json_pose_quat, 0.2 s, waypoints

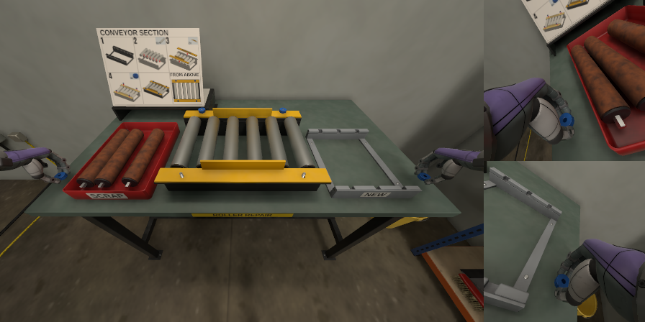R 493 -576 44, -1 0 -100, 99 -17 -1, 20, tips 15 29 124, 24 64 125, 7 64 125, -10 42 57. L 497 573 45, 0 0 -100, -99 -17 0, 20, tips 15 -29 124, 24 -64 125, 7 -64 125, -10 -42 56. Base. Head 0 47. Camera 185 0 446, 68 0 -73, 0 -100 0
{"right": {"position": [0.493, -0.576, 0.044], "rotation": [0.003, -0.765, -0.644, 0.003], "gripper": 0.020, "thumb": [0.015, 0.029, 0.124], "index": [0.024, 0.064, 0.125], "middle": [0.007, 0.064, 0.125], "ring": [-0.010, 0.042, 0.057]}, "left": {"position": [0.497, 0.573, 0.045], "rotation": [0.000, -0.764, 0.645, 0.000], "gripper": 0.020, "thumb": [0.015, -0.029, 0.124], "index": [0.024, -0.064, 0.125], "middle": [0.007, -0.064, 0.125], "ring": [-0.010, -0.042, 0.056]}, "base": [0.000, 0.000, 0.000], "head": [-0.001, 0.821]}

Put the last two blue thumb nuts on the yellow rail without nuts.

{"right": {"position": [0.491, -0.555, 0.090], "rotation": [0.002, -0.756, -0.654, 0.003], "gripper": 0.005, "thumb": [0.016, 0.046, 0.119], "index": [0.023, 0.055, 0.123], "middle": [0.006, 0.056, 0.122], "ring": [-0.010, 0.043, 0.056]}, "left": {"position": [0.495, 0.551, 0.091], "rotation": [0.000, -0.756, 0.655, 0.000], "gripper": 0.005, "thumb": [0.017, -0.047, 0.118], "index": [0.022, -0.056, 0.122], "middle": [0.006, -0.055, 0.121]}}
